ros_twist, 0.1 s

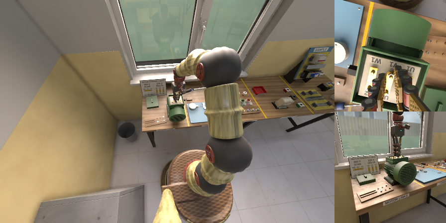R 601 43 210, -1 0 -100, -29 96 1, 14. Camera 46 185 950, 51 -6 -86, -11 -99 0

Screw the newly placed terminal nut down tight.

twist: {linear: {x: -0.004, y: 0.005, z: 0.001}, angular: {x: 0.03, y: -0.07, z: 2.15}}
gripper: {position: 0.014}
